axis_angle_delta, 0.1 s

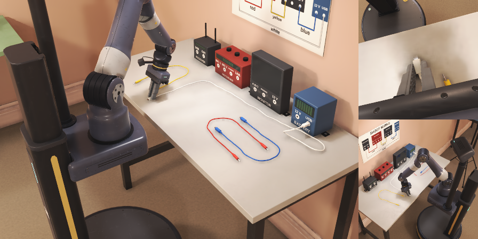R 340 227 817, -38 -3 -93, -7 100 0, 13. Base. Camera -346 -1253 1797, 40 72 -56, 86 -51 -5

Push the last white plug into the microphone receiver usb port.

position: 0.2 0.1 2.1; rotation: 0.15 -0.37 -0.92 1.6; gripper: 0.0
base: 0.0 0.0 0.0
